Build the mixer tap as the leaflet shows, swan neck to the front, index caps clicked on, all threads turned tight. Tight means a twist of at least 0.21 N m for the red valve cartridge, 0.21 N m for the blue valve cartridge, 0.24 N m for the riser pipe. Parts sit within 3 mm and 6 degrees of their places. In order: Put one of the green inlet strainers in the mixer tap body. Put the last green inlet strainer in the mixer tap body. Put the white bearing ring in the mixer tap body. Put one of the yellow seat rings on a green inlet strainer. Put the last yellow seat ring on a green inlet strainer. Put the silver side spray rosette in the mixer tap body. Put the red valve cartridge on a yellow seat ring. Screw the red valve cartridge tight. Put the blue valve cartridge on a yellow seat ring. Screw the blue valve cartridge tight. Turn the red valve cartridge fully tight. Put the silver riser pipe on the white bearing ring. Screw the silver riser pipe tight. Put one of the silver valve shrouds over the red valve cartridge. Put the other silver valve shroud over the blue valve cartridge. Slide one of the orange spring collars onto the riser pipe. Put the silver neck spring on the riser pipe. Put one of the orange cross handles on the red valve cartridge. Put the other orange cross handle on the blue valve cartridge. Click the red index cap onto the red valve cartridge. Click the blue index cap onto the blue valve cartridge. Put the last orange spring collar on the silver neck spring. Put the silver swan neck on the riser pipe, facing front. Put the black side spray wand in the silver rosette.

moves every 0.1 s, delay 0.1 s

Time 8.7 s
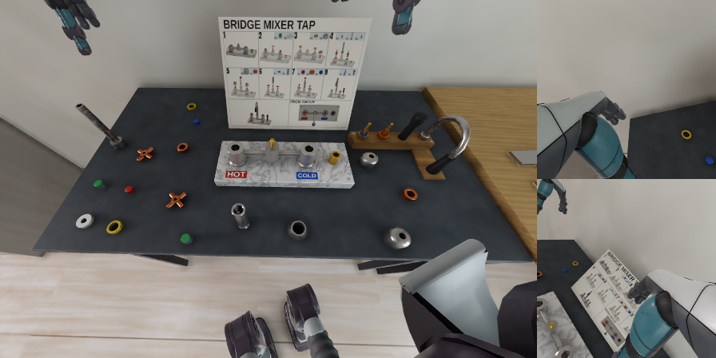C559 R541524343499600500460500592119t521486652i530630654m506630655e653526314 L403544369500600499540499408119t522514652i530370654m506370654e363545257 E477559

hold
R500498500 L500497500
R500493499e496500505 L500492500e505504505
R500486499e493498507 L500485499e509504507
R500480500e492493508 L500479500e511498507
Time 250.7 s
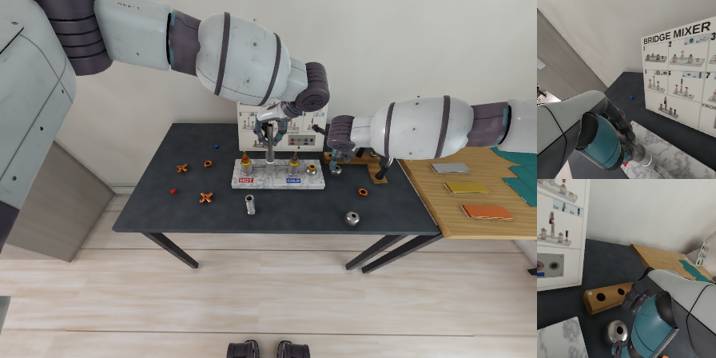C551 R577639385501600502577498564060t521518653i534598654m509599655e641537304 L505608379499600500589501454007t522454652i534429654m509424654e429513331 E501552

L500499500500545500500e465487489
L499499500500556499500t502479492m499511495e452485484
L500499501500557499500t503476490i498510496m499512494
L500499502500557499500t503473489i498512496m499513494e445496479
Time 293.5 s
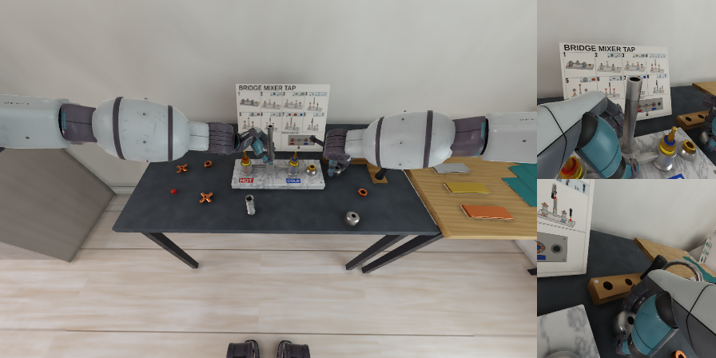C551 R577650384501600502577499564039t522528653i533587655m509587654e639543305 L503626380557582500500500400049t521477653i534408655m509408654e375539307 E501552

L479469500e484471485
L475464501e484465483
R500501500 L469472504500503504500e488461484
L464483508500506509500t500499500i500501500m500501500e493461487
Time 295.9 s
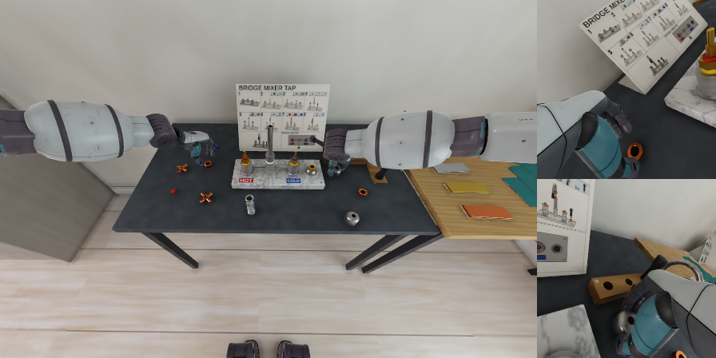C551 R577650385501600502577498564039t521527653i533587655m509587654e639543306 L431645393500600502465502407046t521475653i534409654m509409655e357537289 E501552

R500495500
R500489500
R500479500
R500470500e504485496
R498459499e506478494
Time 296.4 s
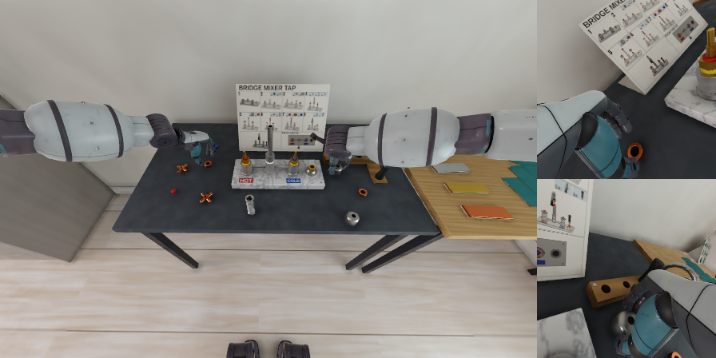C551 R577646384501600502577498564039t521527653i533587655m509587654e640541304 L431645393500600502465502407046t521475653i534409654m509409655e357537289 E501552

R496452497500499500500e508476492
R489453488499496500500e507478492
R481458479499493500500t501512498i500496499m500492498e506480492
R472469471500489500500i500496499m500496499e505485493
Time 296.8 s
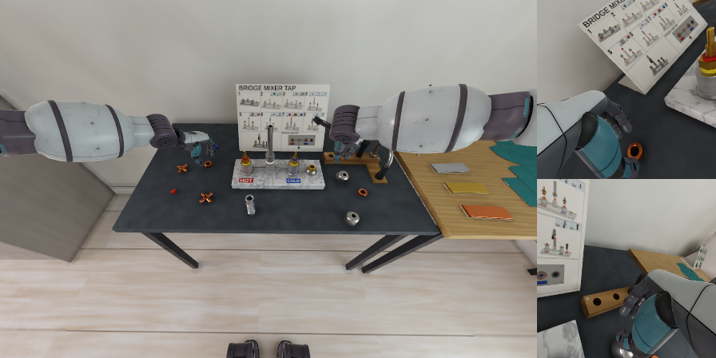C551 R576630383501600502576498565025t522537652i533581654m509582653e643532301 L431645393500600501465501407046t521475653i534409654m509409655e357537289 E501552

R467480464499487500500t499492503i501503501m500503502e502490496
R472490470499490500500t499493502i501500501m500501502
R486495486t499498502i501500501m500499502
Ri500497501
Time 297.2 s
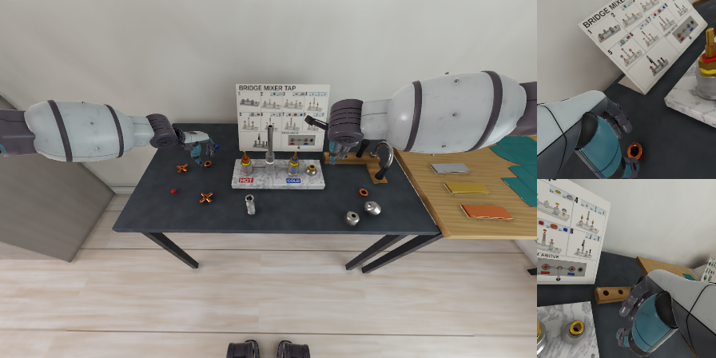C551 R565617370501600502565498576020t522539652i533580654m509580653e645527299 L431645393500600502465502407046t521475653i534409654m509409655e357537289 E501552

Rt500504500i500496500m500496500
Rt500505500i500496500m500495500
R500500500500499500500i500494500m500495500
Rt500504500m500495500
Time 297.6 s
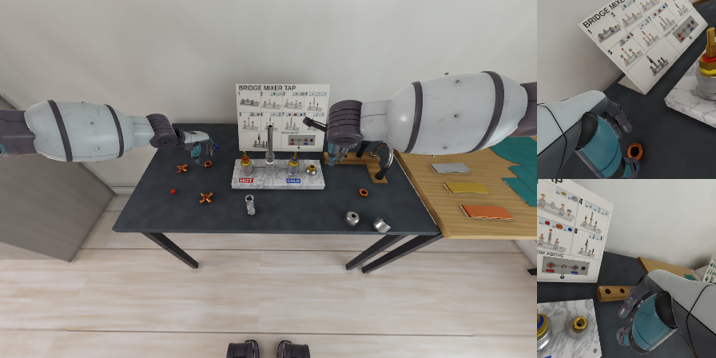C551 R563617368500600502564498577015t521540653i534576654m509576654e645527299 L431645393500600502465502407046t521475653i534409654m509409655e357537289 E501552

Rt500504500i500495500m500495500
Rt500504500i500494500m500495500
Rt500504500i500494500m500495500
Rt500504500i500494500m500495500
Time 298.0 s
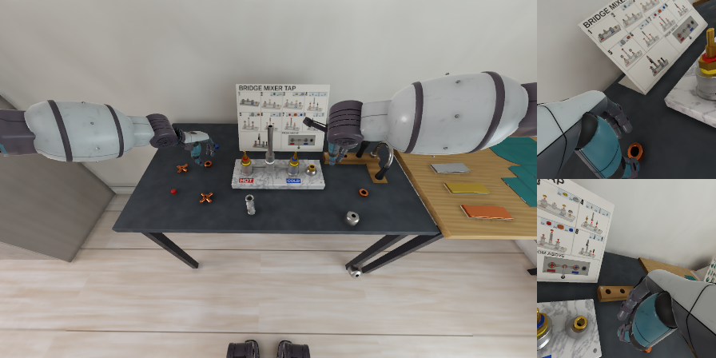C551 R563617368501600502563498578004t521545653i534570655m509569654e645527299 L431645393500600502465502407046t521475653i534409654m509409655e357537289 E501552

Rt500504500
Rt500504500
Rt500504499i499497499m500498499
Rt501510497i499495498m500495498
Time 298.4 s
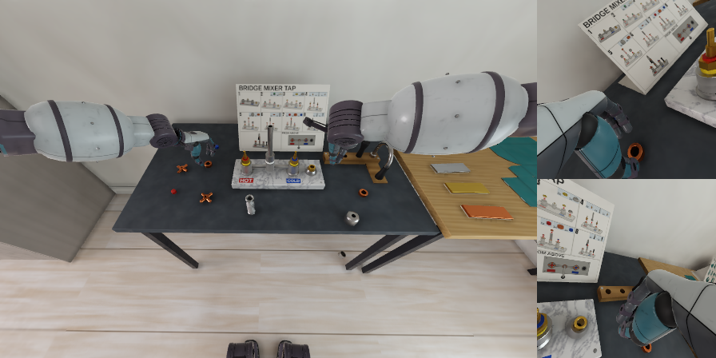C551 R563617368501600502563498578000t522549653i534565655m509565655e645527299 L431645393500600502465502407046t521475653i534409654m509409655e357537289 E501552

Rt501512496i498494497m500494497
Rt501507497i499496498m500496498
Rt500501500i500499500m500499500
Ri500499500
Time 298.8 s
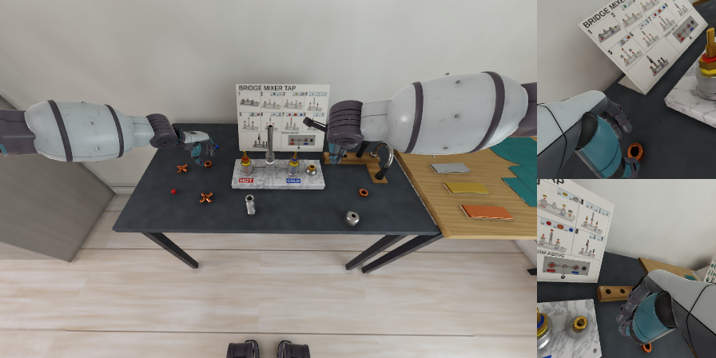C551 R563617368501600502563498578000t522552653i533564654m509563654e645527299 L431645393500600502465502407046t521475653i534409654m509409655e357537289 E501552

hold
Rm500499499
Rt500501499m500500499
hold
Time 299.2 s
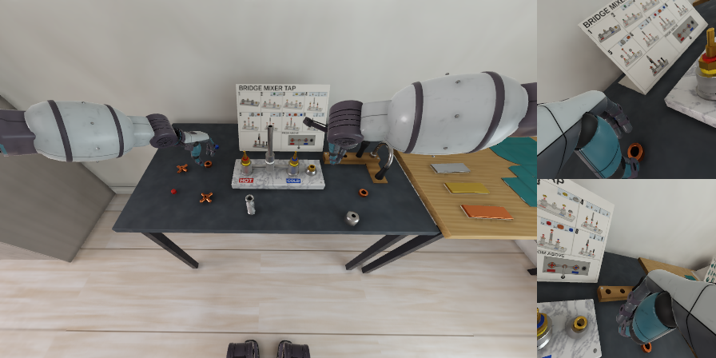C551 R563617368501600502563498578000t522551653i534564655m509564654e645527299 L431645393500600502465502407046t521475653i534409654m509409655e357537289 E501552

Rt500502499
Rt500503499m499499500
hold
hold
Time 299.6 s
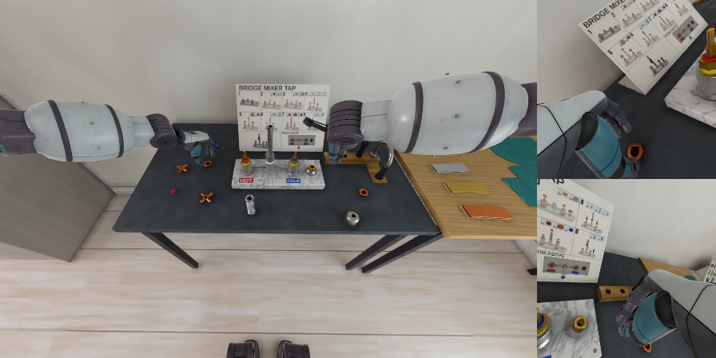C551 R563617368501600502563498578000t522551653i534564655m509564654e645527299 L431645393500600502465502407046t521475653i534409654m509409655e357537289 E501552

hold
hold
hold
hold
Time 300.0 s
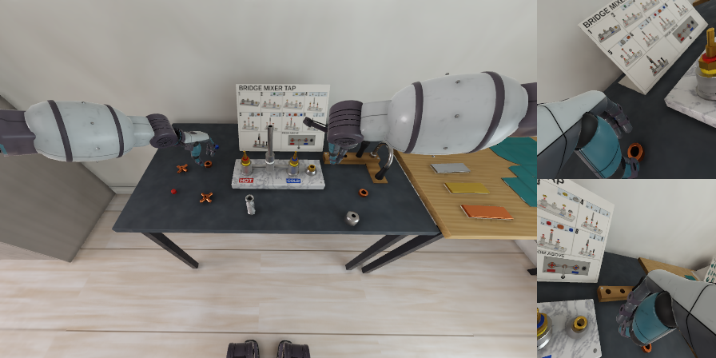C551 R563617368501600502563498578000t521551653i534564655m508564654e645527299 L431645393500600502465502407046t521475653i534409654m509409655e357537289 E501552

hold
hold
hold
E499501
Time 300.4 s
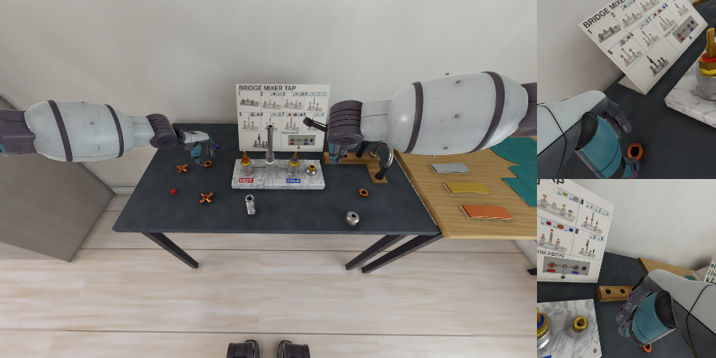C551 R563617368501600502563498578000t521551653i534564655m508564654e645527299 L431645393500600502465502407046t521475653i534409654m509409655e357537289 E501552

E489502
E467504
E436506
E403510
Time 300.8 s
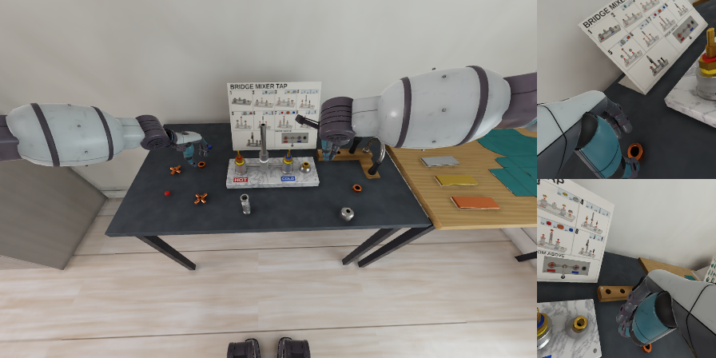C551 R557617371500600502560498580000t521551653i534564655m508564654e642527305 L425645390500600502468502405046t521475653i534409654m509409655e355537283 E499552

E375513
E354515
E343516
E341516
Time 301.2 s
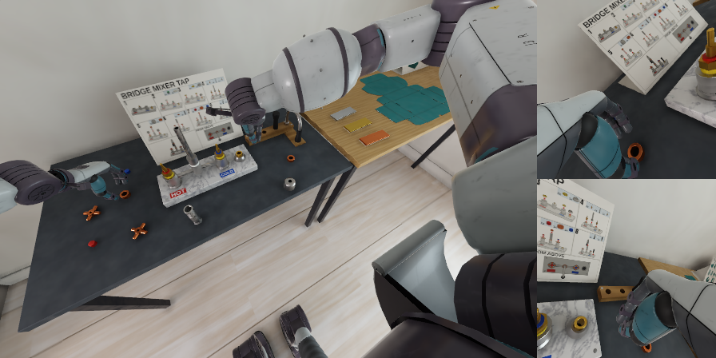C555 R476616378499600502509498600000t521551653i534564655m508564654e583526366 L353644325499600501523502403046t521475653i534409654m509409655e351536197 E467555

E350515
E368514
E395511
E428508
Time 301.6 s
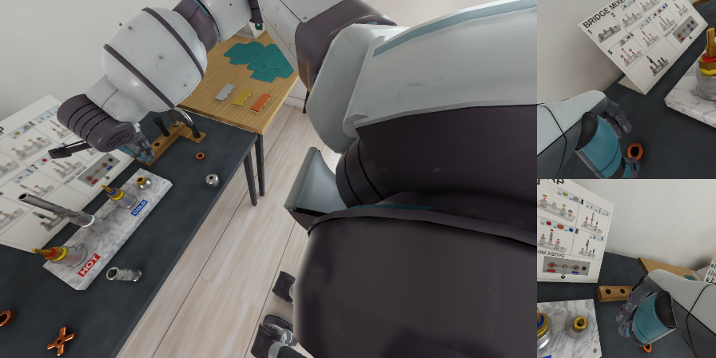C558 R397615334498600501449498586000t521551653i534564655m508564654e490525387 L328643219499600501576502435046t521475653i534409654m509409655e401535114 E431559

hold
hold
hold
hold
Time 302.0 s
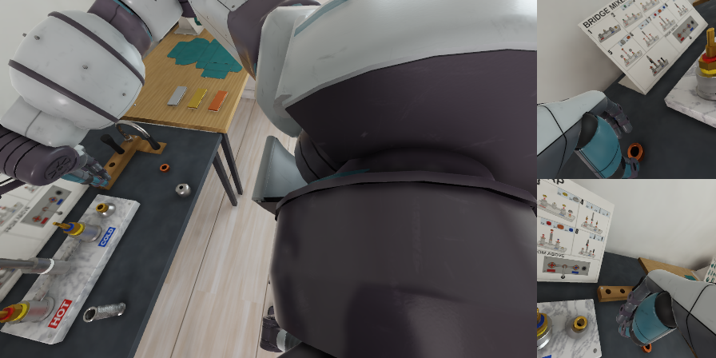C559 R380615312498600501434498575000t521551653i534564655m508564654e462525382 L334642187498600501586502450046t521475653i534409654m509409655e425535097 E420560

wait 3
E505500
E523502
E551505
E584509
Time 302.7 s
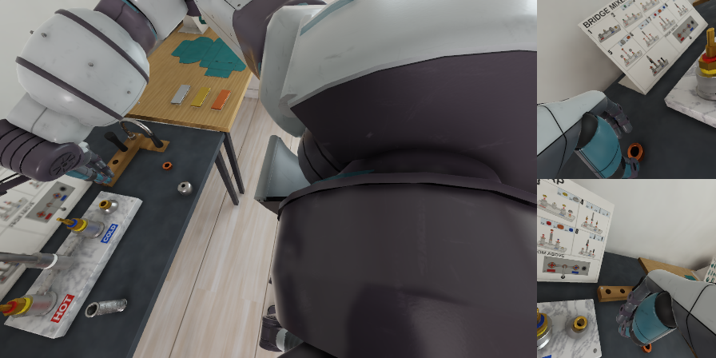C560 R383615318498600501437498578000t521551653i534564655m508564654e468525384 L332642194498600501584502446046t521475653i534409654m509409655e419535100 E423560

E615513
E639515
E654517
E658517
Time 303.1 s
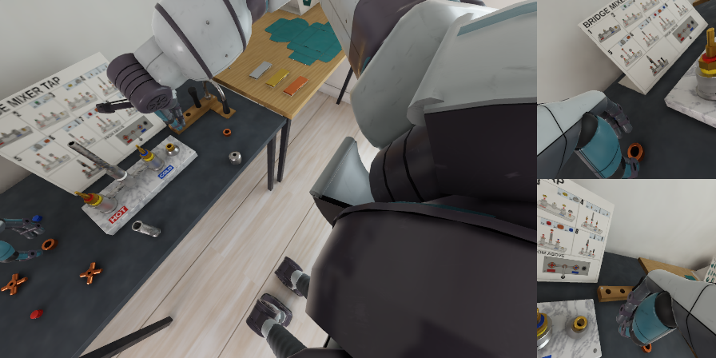C563 R437614366499600502480498598000t521551653i534564655m508564654e542524385 L333642280499600501549502413046t521475653i534409654m509409655e367534157 E450563

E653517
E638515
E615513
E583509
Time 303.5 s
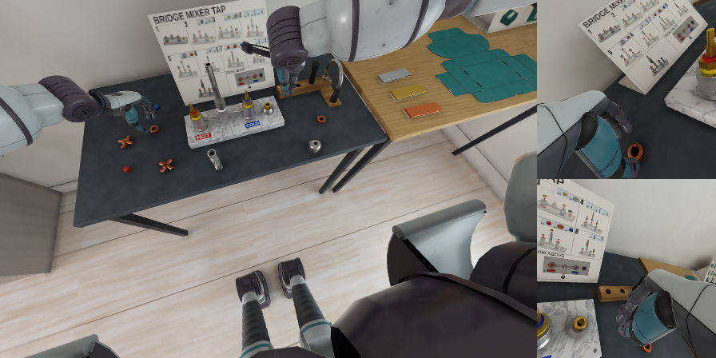C567 R529613382500600502543498590000t521551653i534564655m508564654e625523334 L395640375500600502488502401046t521475653i534409654m509409655e348533257 E487567

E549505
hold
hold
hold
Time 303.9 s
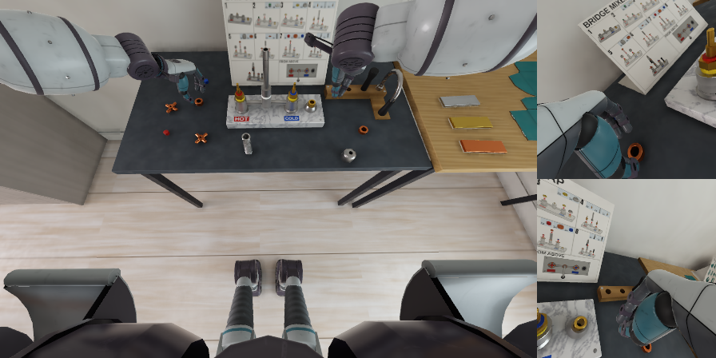C568 R561612374501600502562498578000t521551653i534564655m508564654e644522306 L429640397500600502466502406046t521475653i534409654m509409655e357532292 E500569

hold
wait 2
R500495500t500502500i500499500 L500495500t500502500i500498500m500497499
R501489500500499500500t500493501i501509501m501509501 L500489500t500506500i500494500m500494499
R502480499500496500500t500478501i503523501m501519501 L500479500t500507500i500493500m500493500
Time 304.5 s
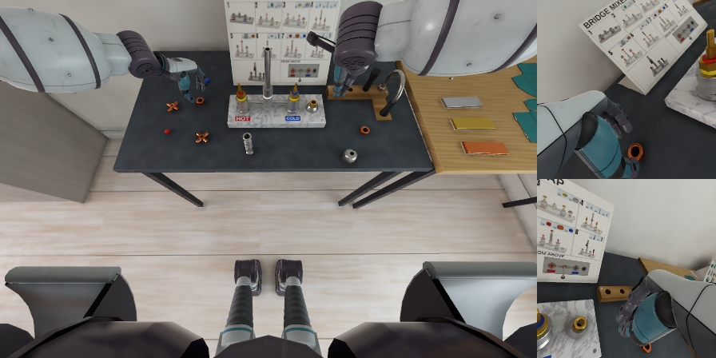C568 R562611373501600502562498578000t521551653i534564655m508564654e644522305 L430639397500600502465502406048t521476653i534408654m509408654e357532292 E500569

R504473498500493500500t500469500i502531500m501532501 L500470499i500495500
R507469496500488500500t500473500i500522500m500524500e517486478 L500459499e495481492
R510471495500484500500t500485499i498515499m500517499e522487472 L500451498e494476489
R512475495499482501500e523493469 L501447493e491477484
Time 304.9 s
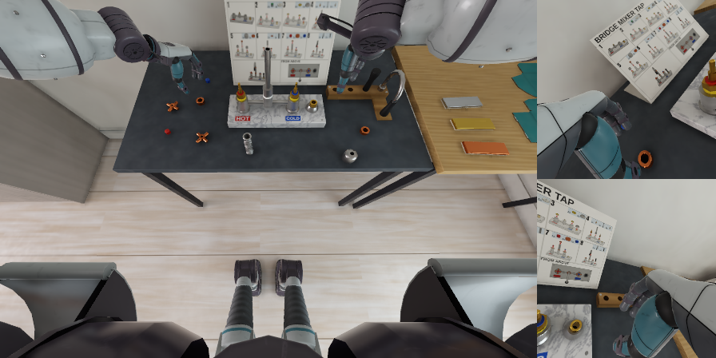C568 R564600372501600502551498586052t521521654i535593655m509594655e649518299 L430625397500600502465502406060t521482653i534402654m509402655e355527289 E500569

R512479496499482501500e523496468 L501448486499501500500e490480482
R511484495500482501500t500499500e521499468 L501453477499503500500e486484476
R511485495500481500500 L500455470499504500500e484488472
R511485495499481500500 L500459464499503500500
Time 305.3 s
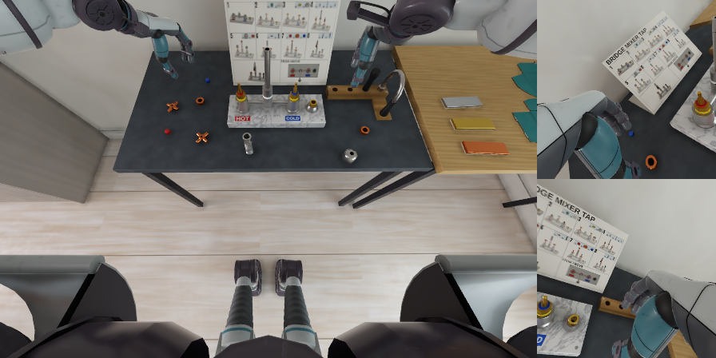C568 R568592370500600501526499596060t521518653i534598655m509599654e658516286 L430604390500600502463502407061t521482653i534402654m509402655e350519281 E500569

R511485496500482501500 L500460462499503500500
R511488495500482501500 L501463461498504501500
R512487496500481501500 L501463464498504501500e489494472
R512486496499481501500 L501469469498503500500
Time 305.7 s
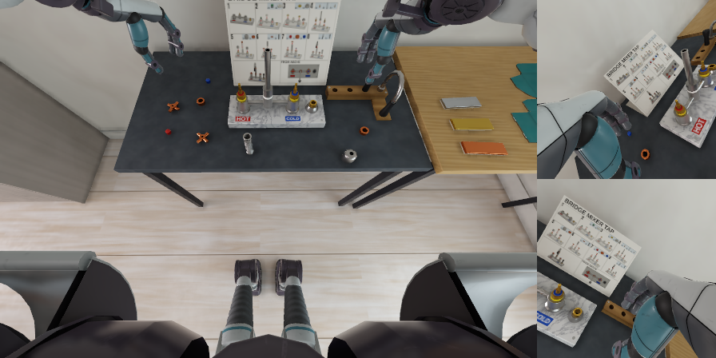C568 R573586369500600501499499600061t521518653i534598655m509599654e665517274 L431587375500600502458501409061t521483653i534402654m509402655e343517267 E500569

R512487495499482500500 L500475475498502500500
R510486496499482500500 L500482483
R510488497499483500500 L500490490499501500500
R509490497499485501500 L500496496499501500500
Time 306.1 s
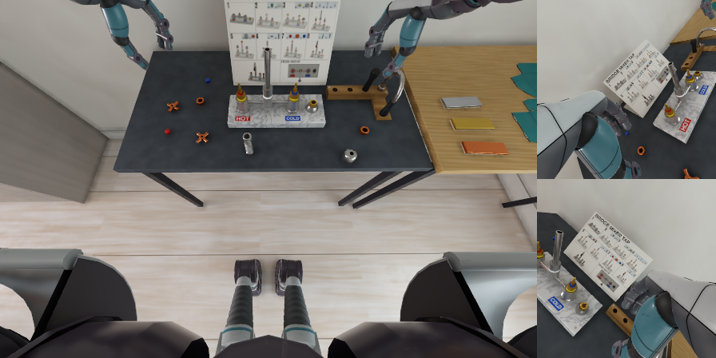C568 R578580367500600501472500596061t521518653i534598655m509599654e670519264 L431577365500600501456500410061t521483653i534402654m509402655e340516259 E500569

R508492497499488501500 L500499499
R505494499500492500500
R503497499500495500500
hold
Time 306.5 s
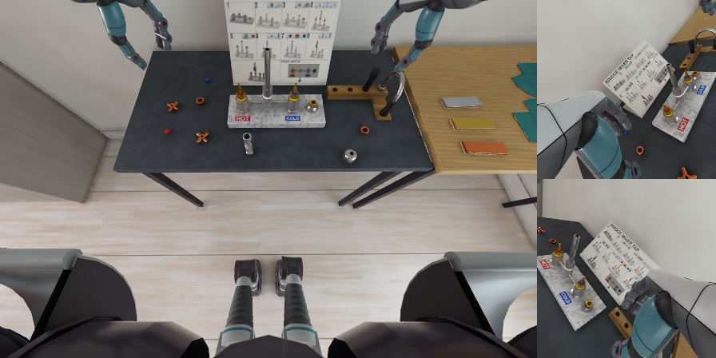C568 R581576366500600501457500590061t521518653i534598655m509599654e672520259 L431576364500600500456500410061t521482653i534402654m509402655e340516257 E500569

hold
hold
hold
B497500500
B487500500
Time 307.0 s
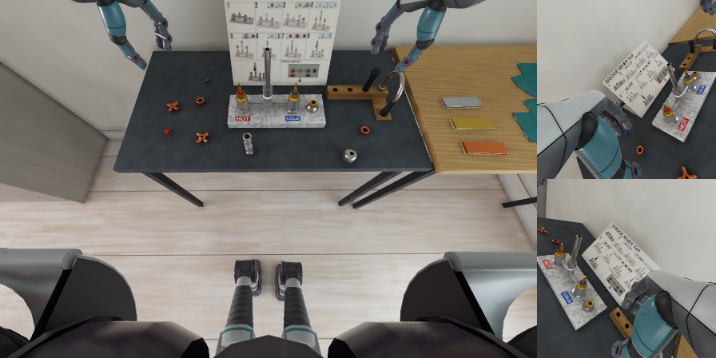C568 R581576365500600500456500590061t521518653i534598655m509599654e672521259 L431576364500600500456500410061t521483653i534402654m509402655e340516257 E500569

R500499499 B473500500
B459500499
B448500499
B440500499
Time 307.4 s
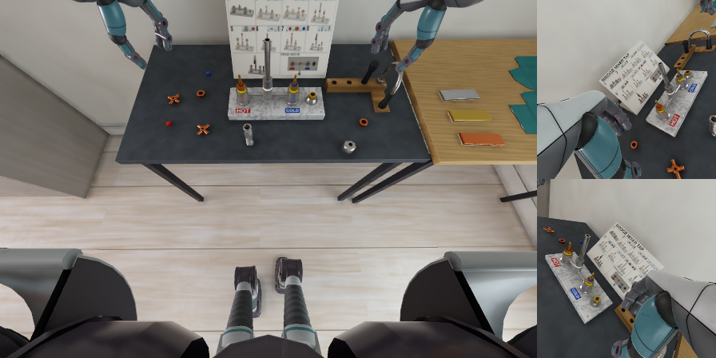C568 R581577365500600499456501590061t521518653i534598655m509599654e672520260 L431577364500600499456499410061t521482653i534402654m509402655e340516259 E500569

B437500500
B439500500
B444500500
B452500499
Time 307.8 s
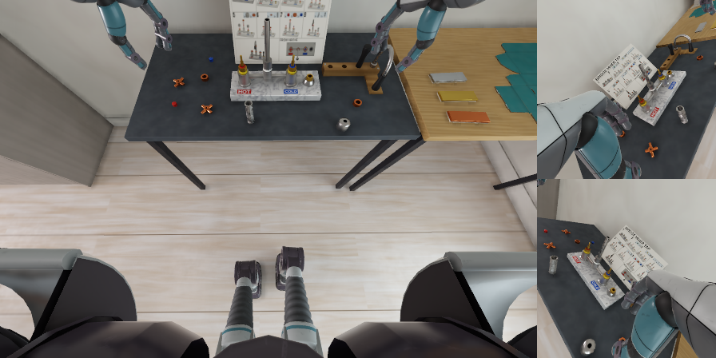C568 R581576366500600500456500590061t521518653i534598655m509599654e672521262 L431576364500600500456500410061t521483653i534402654m509402655e340516261 E500569

B463500499
B476500500
B490500500
B499500497
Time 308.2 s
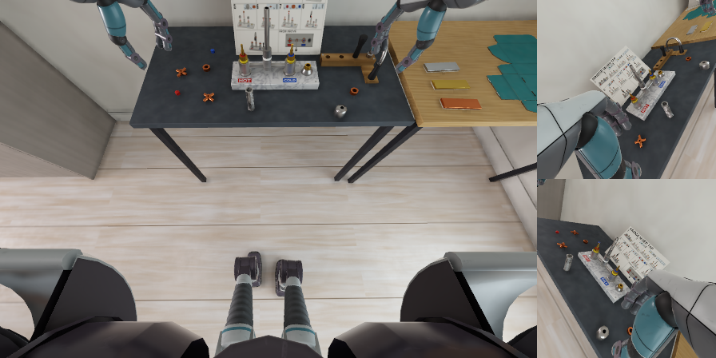C568 R581576366500600501456499590061t521518653i534598655m509599654e672521261 L431576365500600501456500410061t521483653i534402654m509402655e340517260 E500569

B502500492
B501500487
B499500481
B499500476
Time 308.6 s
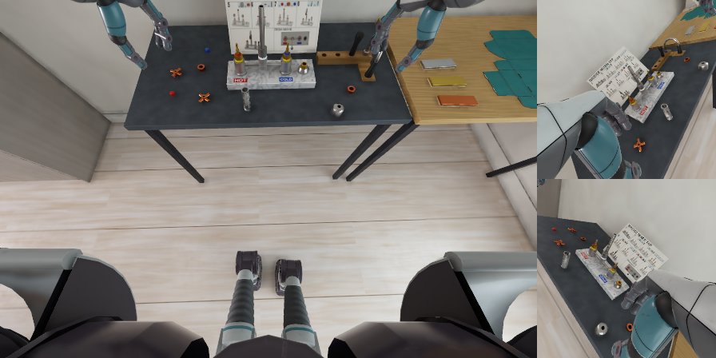C568 R581577365500600500456500590061t521518653i534598655m509599654e672520259 L431577364500600500456500410061t521482653i534402654m509402655e340516255 E500569

B499500470
B499500465
B500500460
B500500455
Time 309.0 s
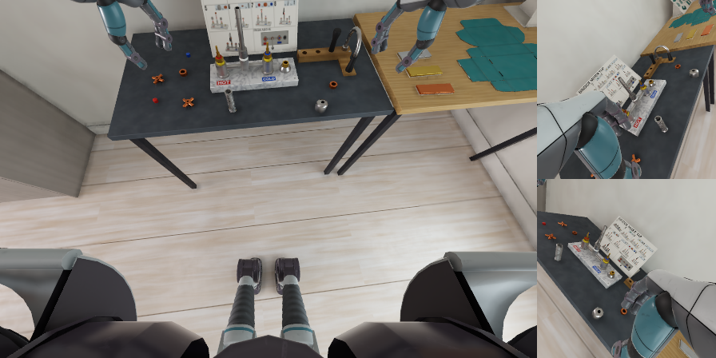C568 R581576366500600500456500590061t521518653i534598655m509599654e671521261 L431577364500600500456500410061t521482653i534402654m509402655e339516255 E500569

B500500450
B500500446
B500500441
B500500437
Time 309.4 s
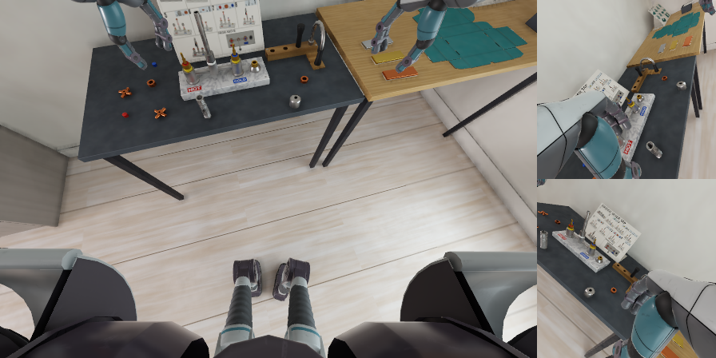C568 R581576366500600500456500590061t521518653i534598655m509599654e671521262 L431576364500600500456500410061t521483653i534402654m509402655e339516254 E500569

B500500433
B500500430
B500500427
B500500424
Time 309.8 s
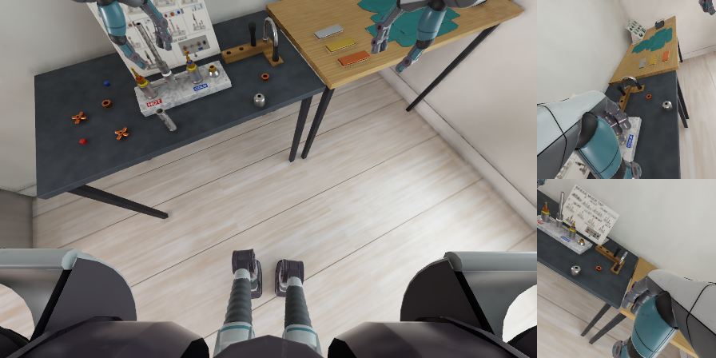C568 R581576366500600500456500590061t521518653i534598655m509599654e670521263 L431577364500600500456500410061t521482653i534402654m509402655e339516253 E500569

B500500421
B500500418
B500500416
B500500414
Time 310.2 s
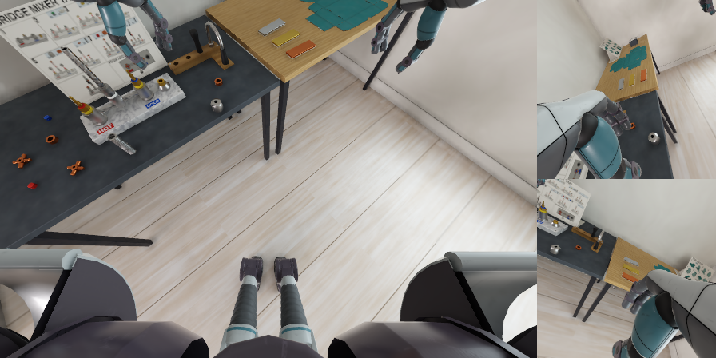C568 R581576366500600500456500590061t521518653i534598655m509599654e672521258 L431576364500600500456500410061t521482653i534402654m509402655e340516257 E500569

B500500413
B500500413
B500500412
B500500411
